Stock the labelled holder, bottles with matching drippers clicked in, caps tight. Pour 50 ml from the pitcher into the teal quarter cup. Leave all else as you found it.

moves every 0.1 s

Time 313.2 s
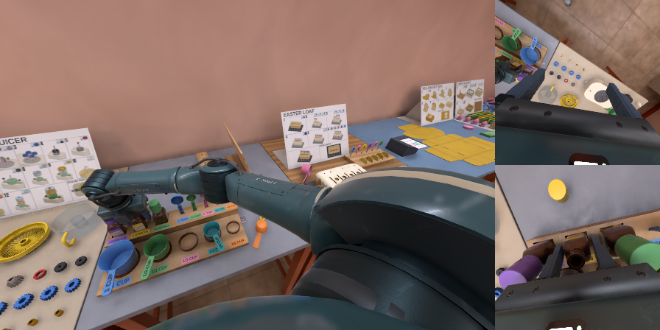C538 R408624332494598519594499534050e486563316 L375543249500600500423500436110e382516180 E460538

hold
R501497499
R501491499
R500482499
R500469498
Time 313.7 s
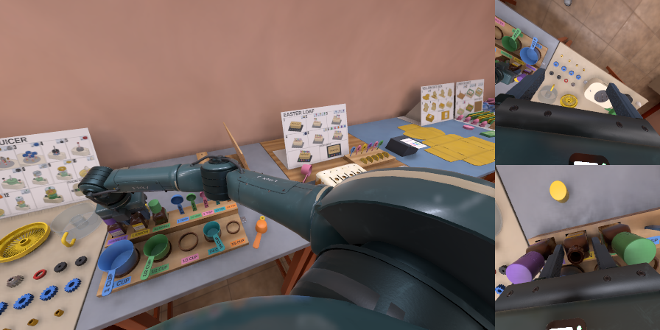C538 R408620332494598519594499534050e487562318 L375543249500600500423500436110e382516180 E460538

R504458497
R514450498500502500500
R527451501500504500500
R545464505500506500500
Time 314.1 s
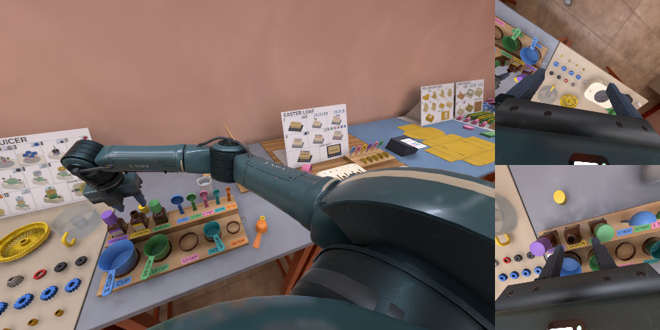C538 R414601331493598520595500532050e492554326 L375543249500600500423500436110e382516180 E460538

R559480507499508499500
R567492508499509499500
R568499508499509499484
R568503508500510499500e560502521
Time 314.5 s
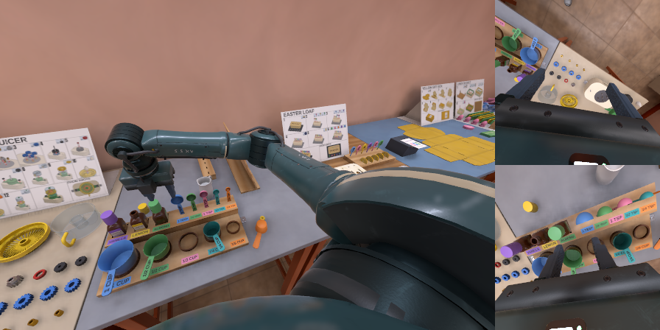C538 R440595334495598520598500520050e515556339 L375543249500600500423500436110e382516180 E460538

R567507507499511499500e561494517
R567510507499511499500e563493512
R567514507499511499500
R567517506499511498500
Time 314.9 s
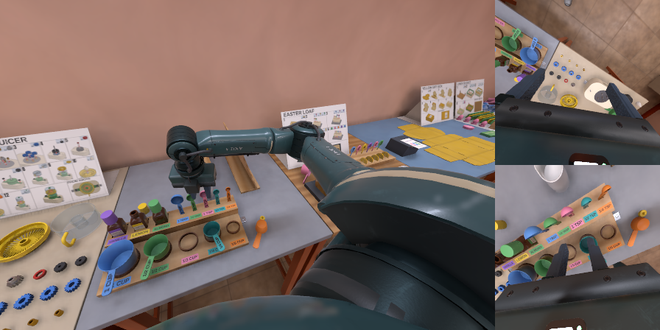C538 R468599337499598520600500504034e542554344 L375543249500600500423500436110e382516180 E460538

R565520506499511499500
R563524506500510499500
R561528506500509499500
R556531506500507499500
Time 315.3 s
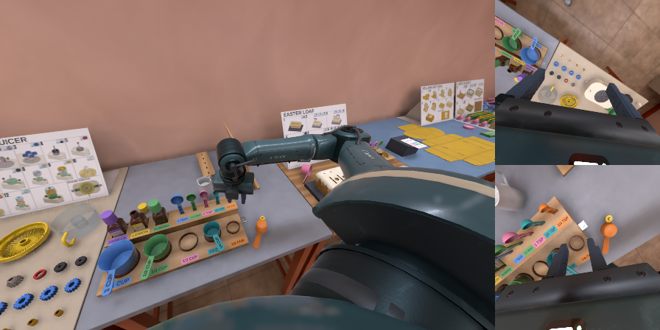C538 R495609340502598520599500490034e568555339 L375543249500600500423500436110e382516180 E460538

R549532505499506499500
R539530503499504499500
R529526502500503500500
R520519502
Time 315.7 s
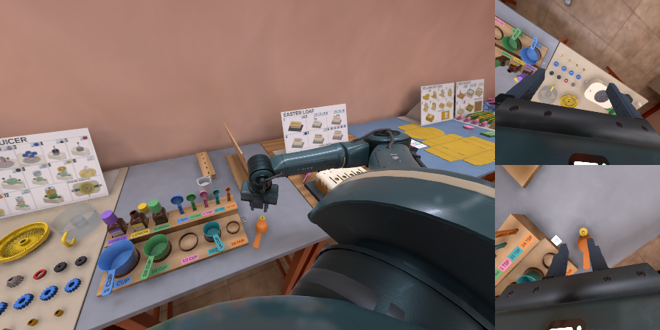C538 R512622342504598519599499483034e584553331 L375543249500600500423500436110e382516180 E460538

R512512501500501500500
R505505501
hold
hold
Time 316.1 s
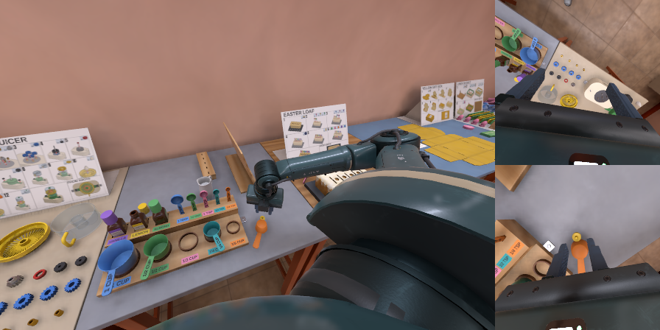C538 R515625342504598519598499482034e586553330 L375543249500600500423500436110e382516180 E460538

R499507501
R498516502
R498524502
R499527502
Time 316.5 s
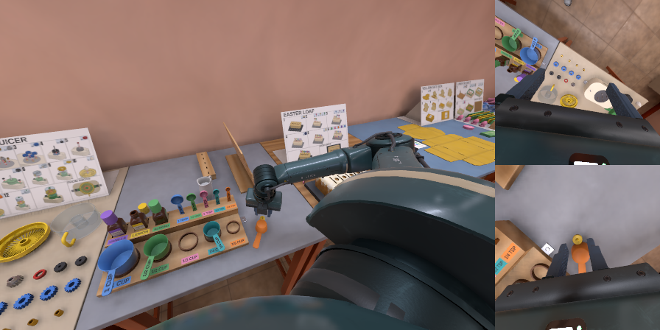C538 R515631343504598519598499482034e585555331 L375543249500600500423500436110e382516180 E460538

R500523502501500501500
R500516501
R501507501
hold
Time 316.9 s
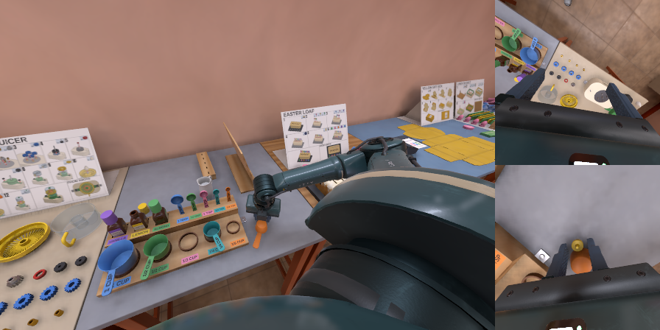C538 R515638343504598520598500482034e583558331 L375543249500600500423500436110e382516180 E460538

R500500500
hold
R500500500500500500466
hold
hold
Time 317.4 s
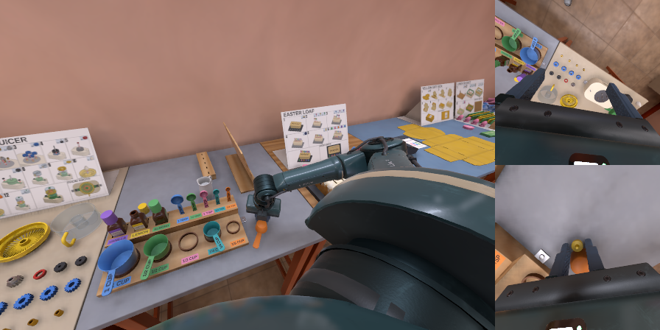C538 R515638344504598520598500482023e584558331 L375543249500600500423500436110e382516180 E460538

hold
hold
hold
R500499500
R500492500
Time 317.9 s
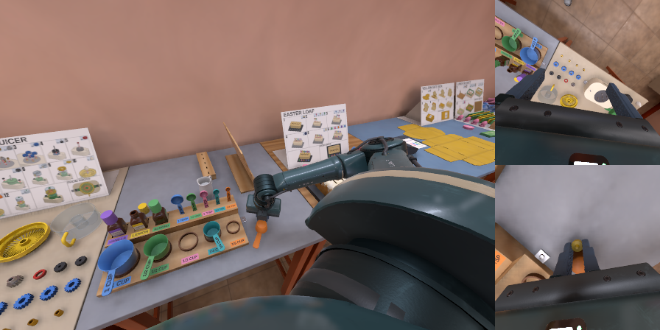C538 R515638343504598520598500482018e584558331 L375543249500600500423500436110e382516180 E460538

R498482500
R492469499500499500500
R483458498500497500500
R470453497500495500500
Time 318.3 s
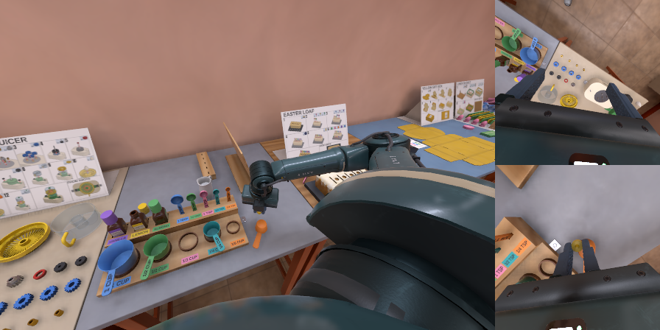C538 R510623343503598520599500485018e583555331 L375543249500600500423500436110e382516180 E460538

R458453495499493499500
R448458494499492499500e452503523
R442464493500492500500
R438471493500491500500
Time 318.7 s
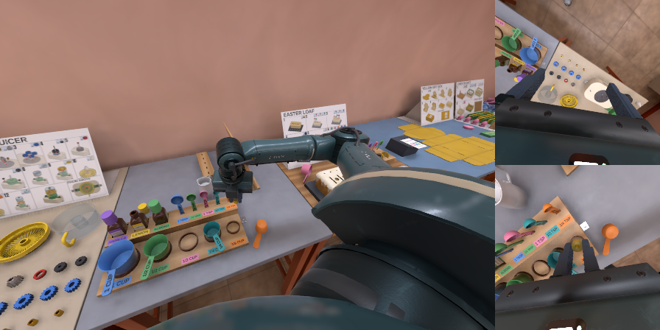C538 R488606340501598520600500497018e565556340 L375543249500600500423500436110e382516180 E460538

R436476492500490500500
R435481492500489501500
R434485492500489501500
R433490491500489501500
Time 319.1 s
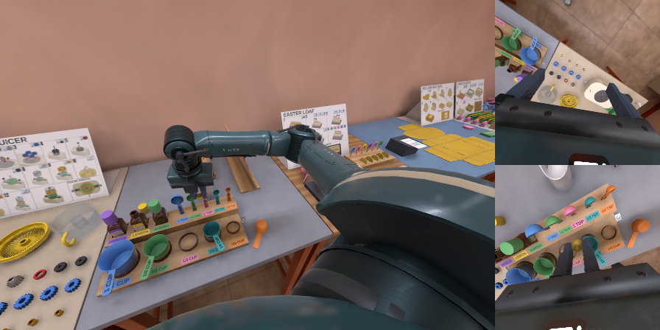C538 R460598337498598519599499513018e537556343 L375543249500600500423500436110e382516180 E460538

R431494491501490501500
R431498491501490501500
R432502492500491501500
R434507492500492501500
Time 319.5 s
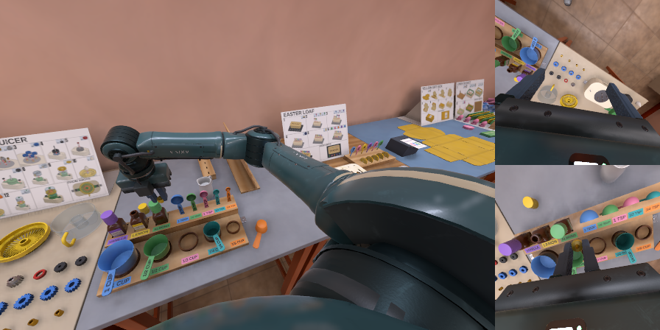C538 R431597332496598518597499526018e510554337 L375543249500600500423500436110e382516180 E460538

R438511493500493501500
R448515494501495501500
R460517496501497502500
R475516498501498502500
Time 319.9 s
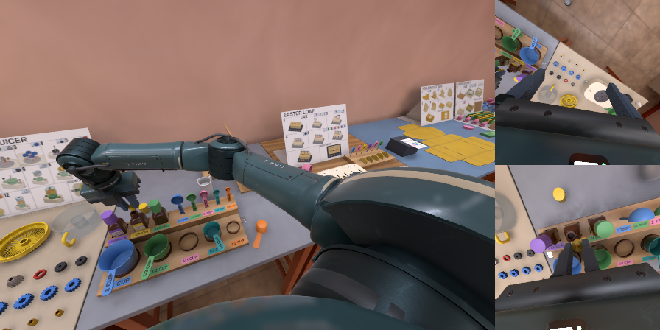C538 R411603330494598518595499533018e490553324 L375543249500600500423500436110e382516180 E460538

R487514500
R495509502
hold
hold
hold
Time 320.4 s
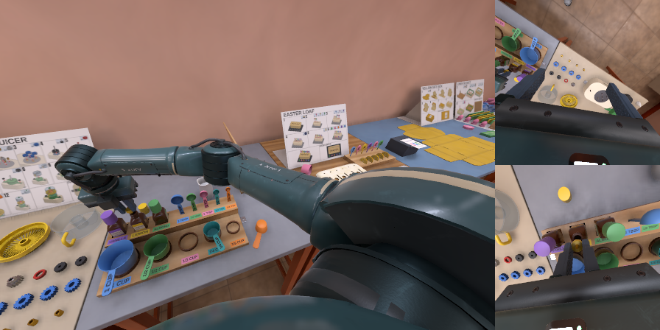C538 R408605330493598519594500533018e487554321 L375543249500600500423500436110e382516180 E460538

hold
hold
R500502501
R499503503
R499504504
